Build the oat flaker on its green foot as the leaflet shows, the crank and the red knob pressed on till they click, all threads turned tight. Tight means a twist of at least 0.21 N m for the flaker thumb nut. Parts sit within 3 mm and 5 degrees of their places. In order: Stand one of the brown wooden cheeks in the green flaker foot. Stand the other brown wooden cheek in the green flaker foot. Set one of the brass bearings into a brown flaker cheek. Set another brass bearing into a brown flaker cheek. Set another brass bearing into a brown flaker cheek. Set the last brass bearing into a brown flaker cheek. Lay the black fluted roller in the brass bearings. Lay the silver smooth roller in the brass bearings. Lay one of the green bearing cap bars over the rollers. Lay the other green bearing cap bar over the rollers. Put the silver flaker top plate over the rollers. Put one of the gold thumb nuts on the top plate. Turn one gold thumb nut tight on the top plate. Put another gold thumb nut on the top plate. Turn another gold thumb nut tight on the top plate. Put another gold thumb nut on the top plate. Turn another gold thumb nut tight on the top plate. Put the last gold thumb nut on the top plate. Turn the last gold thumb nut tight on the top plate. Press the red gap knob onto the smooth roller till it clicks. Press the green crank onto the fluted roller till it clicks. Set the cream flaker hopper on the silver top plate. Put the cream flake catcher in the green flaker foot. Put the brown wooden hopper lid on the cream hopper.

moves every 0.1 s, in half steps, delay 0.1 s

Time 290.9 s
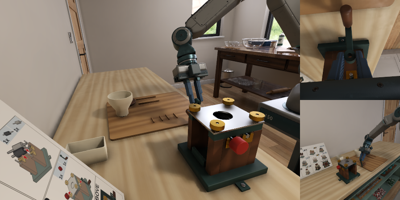C523 R535558376518580442596500529021e598464422

R505496481481500493500
R503500493493500497500
R501500497
hold
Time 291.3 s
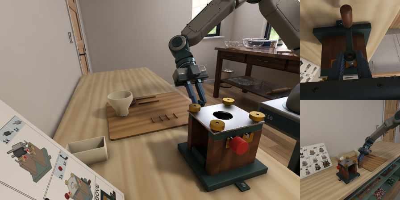C523 R536558373521571433596499529021e597466425

R501500497
R505500481
R511500463
R514500457502500499500
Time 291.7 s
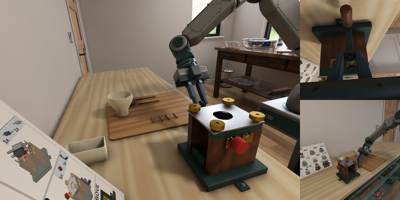C523 R537558369521571433596499529021e597466423

R511500461
R508500472
R506500480
hold
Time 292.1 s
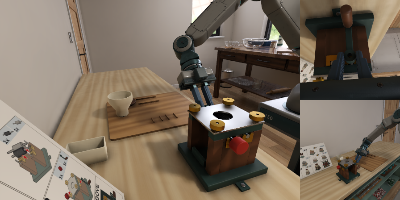C523 R539558363521572434596498529021e597465421

R501500495
hold
hold
R502500492
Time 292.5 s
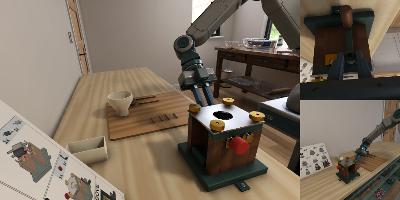C523 R539558362521571433596499529021e597464420

R506500482
R507500477
R506500480
R506500482499500498500
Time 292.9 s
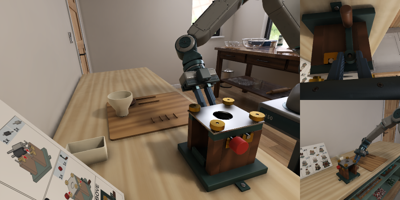C523 R540558359521572434596499528021e597464419

hold
R504500484
R504500484
hold
R504500491
R502500499
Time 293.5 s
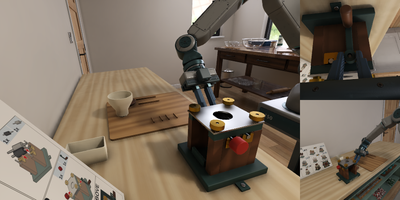C523 R540558359521572434596498528021e597464419

R499500505
R496500512
R497500514
R497500511
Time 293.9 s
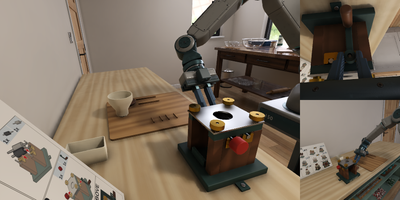C523 R539558360522571433596498529021e597464420

R499500505500502500500
hold
hold
R500500500
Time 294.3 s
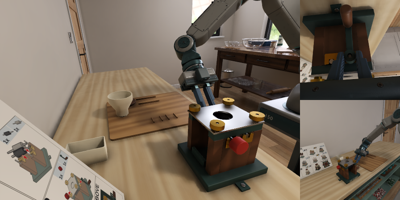C523 R539558361521571433596498529021e597464420

R501500495
R501500495
R501500495
R501500495500500500500
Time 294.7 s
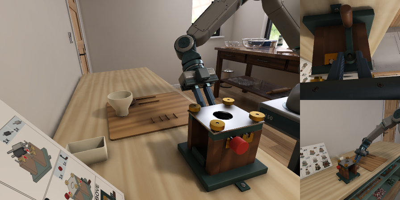C523 R539558361521571433596498528021e597464420

hold
R501500495
R500500493
R500500493
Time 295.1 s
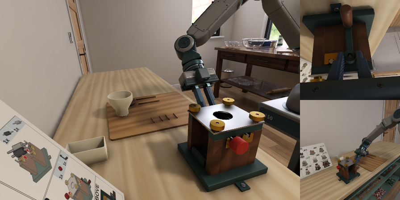C523 R540558360521571433596498528021e597464420

hold
R502500499500500500500
R500500500
hold
hold
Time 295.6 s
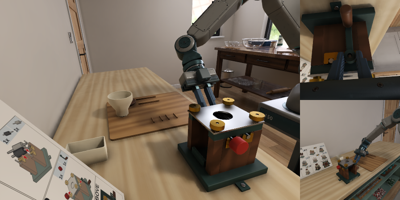C523 R540558359521571433596498529021e597464419

R499500503
R499500505
hold
R499500505
R499500505
hold
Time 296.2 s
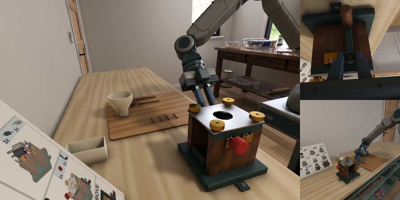C523 R540558360522571433596498529021e597464420

hold
hold
R500500500500500500540
R500500500500500500540
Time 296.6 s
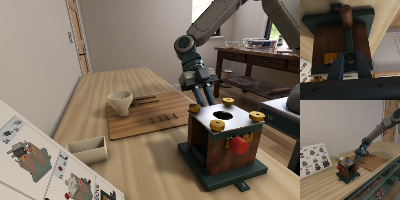C523 R539558360522571433596498529021e597464420

R500500500500500500540
R500500500500500500540
R500500500500500500540
R500500500500500500514
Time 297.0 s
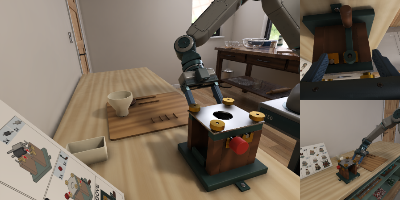C523 R539558361521571433596498529105e597464420

hold
hold
R499498503
R495484515
R492466528503502498500
